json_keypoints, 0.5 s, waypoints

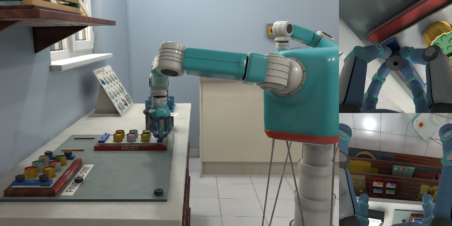R 281 -266 258, 0 0 -100, 0 100 0, 126, tips 0 -73 123, 72 0 123, 0 72 123, -72 0 123. L 527 279 63, 0 0 -100, 59 81 0, 20, tips 0 16 122, 16 0 122, 0 -17 122, -18 0 122. Base. Camera -506 1372 457, 65 -73 -20, -75 -66 -2
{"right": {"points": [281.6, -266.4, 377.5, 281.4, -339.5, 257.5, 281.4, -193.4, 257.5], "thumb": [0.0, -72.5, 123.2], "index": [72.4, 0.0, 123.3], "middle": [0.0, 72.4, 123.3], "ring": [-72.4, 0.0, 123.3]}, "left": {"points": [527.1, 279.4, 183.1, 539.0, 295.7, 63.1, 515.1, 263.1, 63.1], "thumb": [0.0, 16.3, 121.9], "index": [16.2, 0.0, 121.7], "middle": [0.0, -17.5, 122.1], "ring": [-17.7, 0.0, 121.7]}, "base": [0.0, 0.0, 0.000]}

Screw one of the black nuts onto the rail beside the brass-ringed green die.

{"right": {"points": [280.8, -266.3, 377.5, 280.7, -339.4, 257.5, 280.7, -193.3, 257.5]}, "left": {"points": [526.5, 279.7, 184.3, 538.5, 276.6, 64.3, 513.9, 282.9, 64.4], "thumb": [0.0, -4.2, 109.4], "index": [-12.8, 0.0, 101.7], "middle": [0.0, 13.0, 101.1], "ring": [12.2, 0.0, 101.8]}}
